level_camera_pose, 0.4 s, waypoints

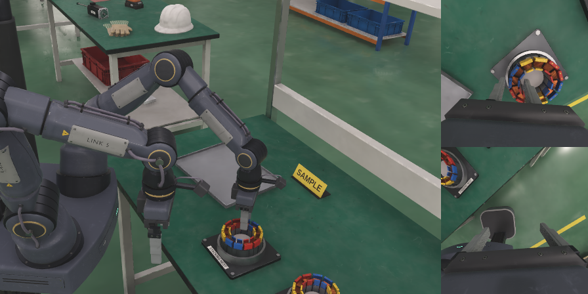R -98 714 809, 0 100 0, -5 0 -100, 110. L 111 903 1111, 0 100 0, -24 0 -97, 40. Base. Camera 980, 2 51 86, 100 -4 0
R476679452500600500495500400110 L528726528500600500476500403040 B500500500

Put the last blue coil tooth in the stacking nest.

R475679452 L527705533500600500480500402040
